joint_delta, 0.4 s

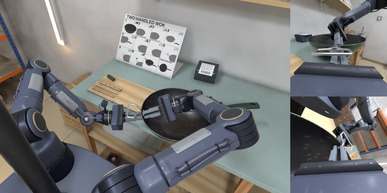R joints 28 65 39 82 5 77 5, 434 -44 85, -52 78 -35, 26 53 80, 10. L joints 44 77 36 127 113 43 -48, 418 -17 71, 54 -84 2, -84 -54 -8, 7. Torso joints 528. Base. Camera -97 -351 746, 64 38 -67, 51 -86 0

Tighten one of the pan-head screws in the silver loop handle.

R496503499504499494500490 L492502502498509502494493 B500500500
